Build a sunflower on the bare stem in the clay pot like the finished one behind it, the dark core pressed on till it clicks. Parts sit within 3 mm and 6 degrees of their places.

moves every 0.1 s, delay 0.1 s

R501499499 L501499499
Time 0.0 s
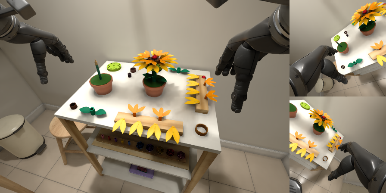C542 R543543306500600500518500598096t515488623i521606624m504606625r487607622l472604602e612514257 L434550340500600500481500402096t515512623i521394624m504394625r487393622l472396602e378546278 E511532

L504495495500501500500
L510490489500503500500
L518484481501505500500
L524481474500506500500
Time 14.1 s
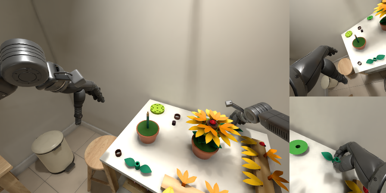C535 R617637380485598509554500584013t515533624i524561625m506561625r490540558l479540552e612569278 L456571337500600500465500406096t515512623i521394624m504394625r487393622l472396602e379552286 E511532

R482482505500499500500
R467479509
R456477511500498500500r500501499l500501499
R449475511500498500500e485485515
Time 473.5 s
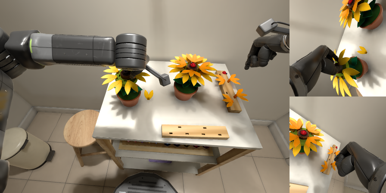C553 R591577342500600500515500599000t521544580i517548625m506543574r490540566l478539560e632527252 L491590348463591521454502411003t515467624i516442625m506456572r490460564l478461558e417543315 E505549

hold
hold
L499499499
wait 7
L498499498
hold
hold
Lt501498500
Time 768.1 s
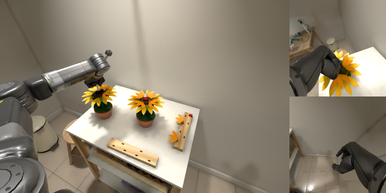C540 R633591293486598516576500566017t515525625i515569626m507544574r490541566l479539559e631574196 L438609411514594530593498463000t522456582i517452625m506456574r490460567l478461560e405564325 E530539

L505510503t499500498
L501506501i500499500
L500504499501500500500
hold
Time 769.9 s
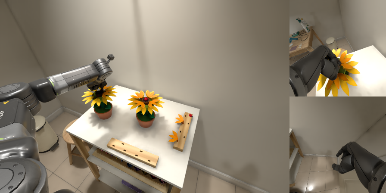C540 R633591293486598516576500566017t515525625i515569626m507544574r490541566l479539559e631574196 L439614412514594531593499463000t521456580i518453624m506456574r490460567l478461560e406566325 E530539

L500487499
L500485499
L500483499
L500485499
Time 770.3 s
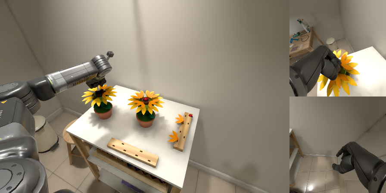C540 R633591293486598516576500566017t515525625i515569626m507544574r490541566l479539559e631574196 L439610411514594531593499463000t521456580i518453624m506456574r490460567l478461560e406564325 E530539

L500491499
hold
hold
hold
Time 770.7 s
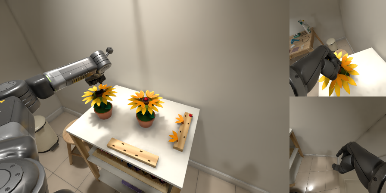C540 R633591293486598516576500566017t515525625i515569626m507544574r490541566l479539559e631574196 L439606411514594531593499463000t521456580i518453624m506456574r490460567l478461560e406564326 E530539

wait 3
L500504500
L501510501
L501513501
L501513501
L500510500
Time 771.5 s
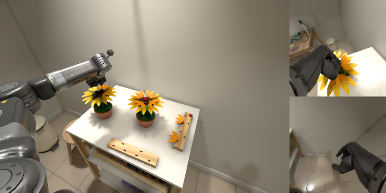C540 R633591293486598516576500566017t515525625i515569626m507544574r490541566l479539559e631574196 L439610412514594531593499463000t521456580i518453624m506456574r490460567l478461560e406565326 E530539

L500508500
L500505499
L501504499
L500502499
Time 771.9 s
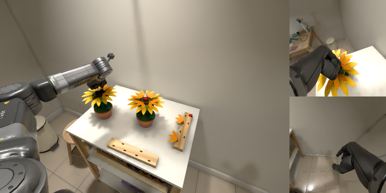C540 R633591293486598516576500566017t515525625i515569626m507544574r490541566l479539559e631574196 L439614412513594531593499463000t521456580i518453624m506456574r490460567l478461560e407566326 E530539

L500501499
L499500498
L500500498
L500500498
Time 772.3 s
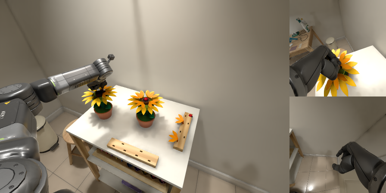C540 R633591293486598516576500566017t515525625i515569626m507544574r490541566l479539559e631574196 L439615412514594531593499463000t521456580i518453624m506456574r490460567l478461560e407566326 E530539

hold
hold
hold
L500498499
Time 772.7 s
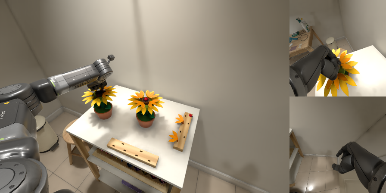C540 R633591293486598516576500566017t515525625i515569626m507544574r490541566l479539559e631574196 L439615412514594531593499463000t521456580i518453624m506456574r490460567l478461560e407566326 E530539

L500496499
L500494499
L500491499
L500488499
L500485499
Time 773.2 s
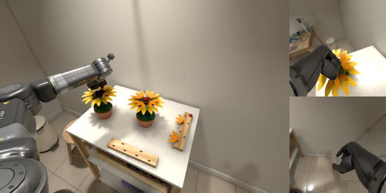C540 R633591293486598516576500566017t515525625i515569626m507544574r490541566l479539559e631574196 L439613412514594531593499463000t521456580i518453624m506456574r490460567l478461560e407566326 E530539

L500483499
L500483499
L500488499
hold
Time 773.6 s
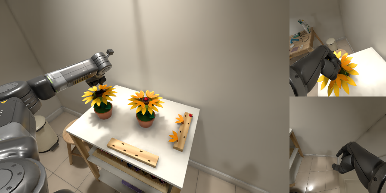C540 R633591293486598516576500566017t515525625i515569626m507544574r490541566l479539559e631574196 L439607412514594531593499463000t521456580i518453624m506456574r490460567l478461560e406564326 E530539

hold
hold
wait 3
L497489499e498492500
L494479499e497491499
